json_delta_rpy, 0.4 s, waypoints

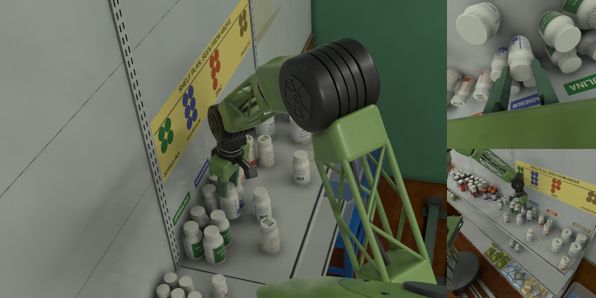R 808 102 110, 14 9 -99, -52 85 0, 36. Base. Camera -299 449 1145, 75 -24 -61, -38 -92 -11

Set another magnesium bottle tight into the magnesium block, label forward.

{"arm": {"position": {"x": 4.5, "y": 0.3, "z": 0.0}, "rotation": {"roll": 0.0, "pitch": 0.0, "yaw": -28.6}, "grip": 0.27}, "base": {"forward": 0.3, "left": -0.2, "turn_left": 0.0}}
